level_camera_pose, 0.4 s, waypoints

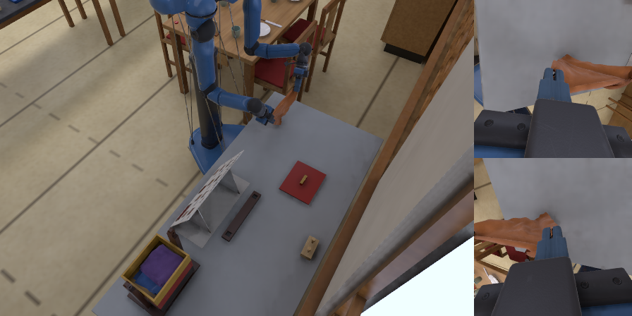R 183 1371 1213, 44 83 33, -47 53 -71, 2. L 342 1374 1453, -14 83 -54, -47 -53 -70, 2. Base. Camera 1531, 0 82 58, 100 0 0
R546843553544583533453553429002 L586844613486583446453447430002 B500500500

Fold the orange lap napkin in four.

R549849551542584534454552428000 L589849611483584448453447429004
